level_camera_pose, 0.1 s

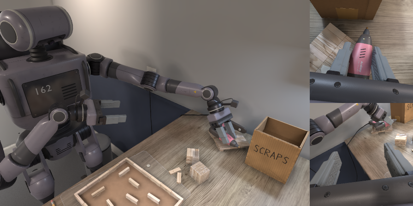R -132 415 671, 90 19 39, 37 12 -92, 82. L 313 560 689, 39 78 -50, -80 1 -60, 40. Camera 612, 0 49 87, 100 0 0
R467604418590519539537512408082 L578640422539578450420501440040

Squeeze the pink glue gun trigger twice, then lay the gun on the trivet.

L578641423539578450420501440030
